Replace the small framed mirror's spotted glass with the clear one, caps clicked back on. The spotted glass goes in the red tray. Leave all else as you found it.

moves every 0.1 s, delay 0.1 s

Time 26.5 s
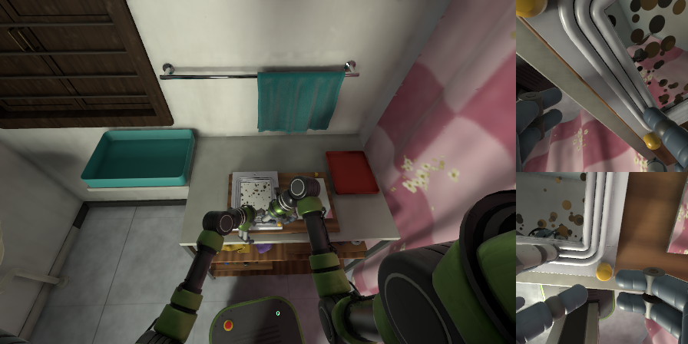C554 R518701333503600501597497523024t500479629i512520631m488520631e549657254 L496708328534594501559478578080t500550645i512453647m488453647e442657232 E489554

hold
hold
R501500502 Lt500497502
R501500503
hold
Lt500497502
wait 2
R501509502t500501499i500499499m500499499 Lt500497502
R501516502500499500500t500505498i500496499m500496499
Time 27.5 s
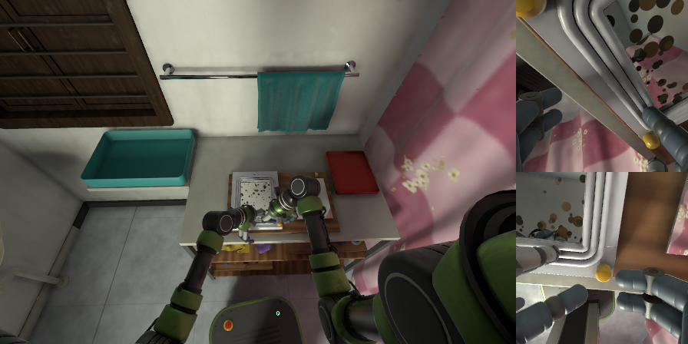C554 R518701334503600501597497523024t500479629i512520631m488520631e549657254 L496708328534594501559478578080t500550645i512453647m488453647e442657232 E489554

R501521502t500502499i500499499m500499499
R501519502t500505498i500496499m500496499
R500514501t500501502i500499501m500499501
Rt500502500i500498500m500498500
Rt500498502i500501501m500501501
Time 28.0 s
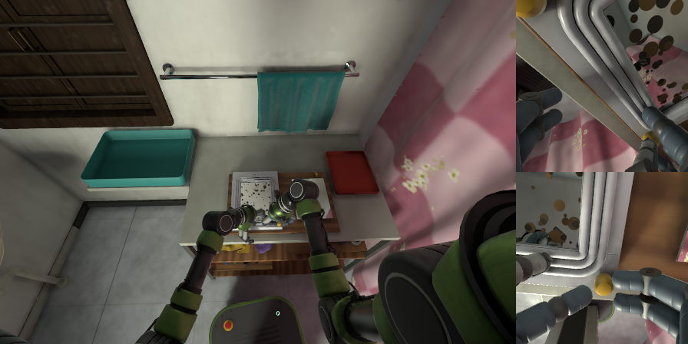C554 R518708334503600501597497524016t500483629i512517630m488517630e549657254 L496708328534594501559478578079t500549646i512453647m488453647e442657232 E489554

Rt500503500i500496500m500496500
R501501502t500504500m500495500 Lt500496501
Rt500505500i500495500
Rt500504500i500495500m500495500
Rt500499500i500495500m500495500
